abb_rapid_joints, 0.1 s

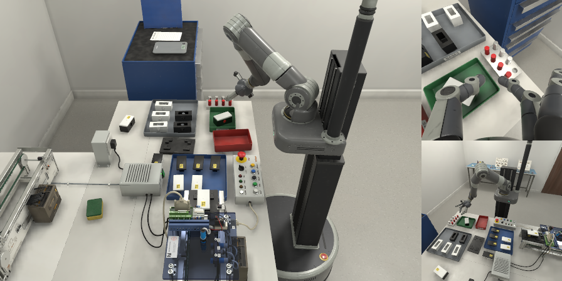R joints 27 54 -43 130 115 69 -69, 363 -461 129, 57 -38 -73, -56 -83 0, 27, tips 0 -26 176, 30 122 159, 0 24 178, -30 123 159. Torso joints 814. Base. Camera 344 1308 1256, 6 -77 -64, -100 -8 0
MoveAbsJ [26.9,54.0,-43.1,130.0,115.2,68.9,-69.1], vmax, fine, tool0;
g_MoveTo 26.6;
Set_thumb [0.0,-26.3,175.8];
Set_index [30.3,122.4,159.2];
Set_middle [0.0,23.7,177.9];
Set_ring [-30.3,122.6,158.9];
Set_torso [814.4];
Set_base [0.0,0.0,0.0];

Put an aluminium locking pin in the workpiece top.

MoveAbsJ [29.8,57.8,-43.2,127.6,122.1,70.0,-67.5], vmax, fine, tool0;
g_MoveTo 26.9;
Set_thumb [0.0,-26.2,175.9];
Set_index [30.3,124.5,157.7];
Set_middle [0.0,24.0,178.0];
Set_ring [-30.3,125.4,156.2];
Set_base [0.1,0.0,0.0];
